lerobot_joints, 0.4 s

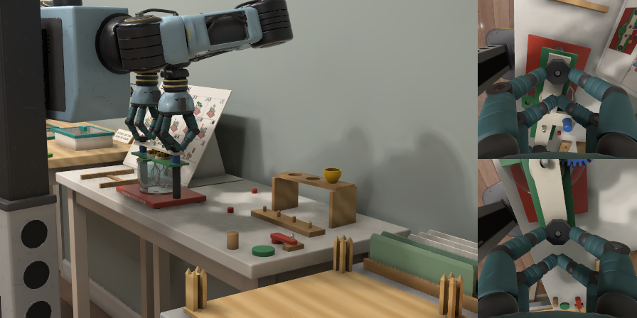R joints 100 23 -104 122 -89 77 -61, 329 -22 154, 2 0 -100, 93 -37 2, 23, tips 19 -19 130, 19 21 131, -19 5 126, -19 -5 126. L joints 110 49 -117 125 -84 74 72, 375 161 155, -2 1 -100, 100 0 -2, 23, tips 18 20 130, 19 -19 131, -19 -5 126, -19 5 126. Torso joints 717. Base. Camera -755 -1329 430, 69 70 -18, 71 -70 0
{"right_j1.pos": 100.3, "right_j2.pos": 23.3, "right_j3.pos": -104.3, "right_j4.pos": 122.0, "right_j5.pos": -88.8, "right_j6.pos": 76.8, "right_j7.pos": -60.9, "right_grip.pos": 21, "right_thumb_x.pos": 18.8, "right_thumb_y.pos": -18.6, "right_thumb_z.pos": 130.1, "right_index_x.pos": 18.6, "right_index_y.pos": 20.6, "right_index_z.pos": 130.8, "right_middle_x.pos": -18.6, "right_middle_y.pos": 5.4, "right_middle_z.pos": 126.0, "right_ring_x.pos": -18.6, "right_ring_y.pos": -5.2, "right_ring_z.pos": 126.0, "left_j1.pos": 110.3, "left_j2.pos": 49.4, "left_j3.pos": -117.0, "left_j4.pos": 125.1, "left_j5.pos": -84.5, "left_j6.pos": 74.2, "left_j7.pos": 71.5, "left_grip.pos": 20, "left_thumb_x.pos": 18.5, "left_thumb_y.pos": 19.8, "left_thumb_z.pos": 130.1, "left_index_x.pos": 18.6, "left_index_y.pos": -19.2, "left_index_z.pos": 130.9, "left_middle_x.pos": -18.6, "left_middle_y.pos": -5.2, "left_middle_z.pos": 125.9, "left_ring_x.pos": -18.6, "left_ring_y.pos": 5.1, "left_ring_z.pos": 125.9, "t1.pos": 717.1, "forward.pos": 0.0, "left.pos": 0.0, "turn_left.pos": 0.0}

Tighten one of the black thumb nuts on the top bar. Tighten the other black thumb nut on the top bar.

{"right_j1.pos": 100.7, "right_j2.pos": 19.3, "right_j3.pos": -104.1, "right_j4.pos": 120.7, "right_j5.pos": -87.1, "right_j6.pos": 77.1, "right_j7.pos": -0.3, "right_grip.pos": 7, "right_thumb_x.pos": 18.8, "right_thumb_y.pos": 0.9, "right_thumb_z.pos": 122.2, "right_index_x.pos": 18.6, "right_index_y.pos": -9.9, "right_index_z.pos": 116.9, "right_middle_x.pos": -18.6, "right_middle_y.pos": -7.1, "right_middle_z.pos": 119.0, "right_ring_x.pos": -18.6, "right_ring_y.pos": 8.2, "right_ring_z.pos": 118.5, "left_j1.pos": 110.5, "left_j2.pos": 52.3, "left_j3.pos": -116.7, "left_j4.pos": 129.8, "left_j5.pos": -87.2, "left_j6.pos": 75.7, "left_j7.pos": 15.2, "left_grip.pos": 7, "left_thumb_x.pos": 18.4, "left_thumb_y.pos": -2.6, "left_thumb_z.pos": 120.6, "left_index_x.pos": 18.6, "left_index_y.pos": 16.4, "left_index_z.pos": 111.3, "left_middle_x.pos": -18.6, "left_middle_y.pos": 12.3, "left_middle_z.pos": 115.4, "left_ring_x.pos": -18.6, "left_ring_y.pos": -12.4, "left_ring_z.pos": 115.4, "t1.pos": 717.2, "forward.pos": 0.1, "left.pos": -0.1, "turn_left.pos": 0.0}
